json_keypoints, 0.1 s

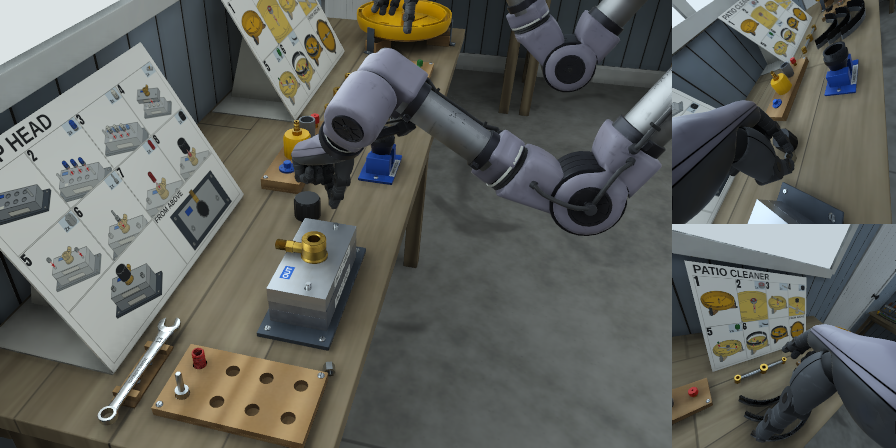R 553 -177 1076, 28 18 -94, 62 -78 3, 96, tips 15 -12 123, 26 105 124, 5 106 125, -16 106 122, -40 102 103. L 562 257 929, 0 0 -100, -69 72 0, 0, tips 13 -36 124, 21 -56 125, 5 -44 67, -11 -40 60, -27 -37 54. Base. Camera 339 1052 1474, 21 -78 -59, -97 -26 0
{"right": {"points": [520.2, -198.3, 1189.4, 517.1, -131.3, 1074.2, 589.6, -221.8, 1078.0], "thumb": [15.0, -12.0, 123.1], "index": [25.9, 105.4, 124.4], "middle": [5.0, 106.3, 125.3], "ring": [-16.1, 106.2, 121.7], "little": [-39.7, 102.0, 103.2]}, "left": {"points": [561.8, 256.4, 1049.0, 555.0, 263.7, 929.0, 568.9, 249.3, 929.0], "thumb": [13.0, -35.6, 123.7], "index": [21.3, -56.4, 125.3], "middle": [5.0, -43.8, 67.3], "ring": [-11.5, -40.4, 59.5], "little": [-27.1, -37.2, 54.3]}, "base": [0.0, 0.0, 0.000]}

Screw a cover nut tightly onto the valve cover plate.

{"right": {"points": [520.4, -198.3, 1189.6, 517.4, -131.4, 1074.4, 589.8, -221.9, 1078.3]}, "left": {"points": [561.0, 259.3, 1066.0, 552.2, 264.0, 946.0, 570.0, 254.8, 946.0], "thumb": [16.8, -51.3, 118.6], "index": [20.3, -41.1, 119.0], "middle": [5.0, -43.8, 64.9], "ring": [-11.5, -41.3, 57.2], "little": [-27.0, -38.2, 52.9]}, "base": [0.0, -0.1, 0.000]}
